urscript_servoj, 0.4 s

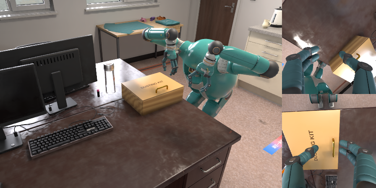R joints 142 37 -69 89 113 -102 -2, 435 48 239, 0 -1 -100, 0 100 -1, 55, tips 0 -37 145, 12 35 147, -12 35 147. L joints 138 103 -77 113 -63 92 -4, 453 304 244, 17 -19 -97, 64 -72 26, 52, tips 0 35 145, 12 -34 147, -12 -34 147. Torso joints 322. Base. Camera 1295 991 810, -49 -71 -51, -83 56 1
servoj([2.4742, 0.6488, -1.2125, 1.5594, 1.9685, -1.7848, -0.0433]) # right
rq_move(144) # right
set_thumb([0.000, -0.037, 0.145]) # right
set_index([0.012, 0.035, 0.147]) # right
set_middle([-0.012, 0.035, 0.147]) # right
servoj([2.4011, 1.8050, -1.3387, 1.9779, -1.0959, 1.6126, -0.0752]) # left
rq_move(150) # left
set_thumb([0.000, 0.035, 0.145]) # left
set_index([0.012, -0.034, 0.147]) # left
set_middle([-0.012, -0.034, 0.147]) # left
set_torso([0.322])
set_base([0.000, 0.000, 0.0000])

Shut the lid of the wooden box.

servoj([2.4992, 0.6952, -1.1594, 1.6846, 2.0388, -1.7979, 0.0676]) # right
rq_move(125) # right
set_thumb([0.000, -0.041, 0.145]) # right
set_index([0.012, 0.040, 0.147]) # right
set_middle([-0.012, 0.040, 0.147]) # right
rq_move(125) # left
set_thumb([0.000, 0.042, 0.145]) # left
set_index([0.012, -0.041, 0.147]) # left
set_middle([-0.012, -0.040, 0.147]) # left
set_base([0.000, 0.000, -0.0001])
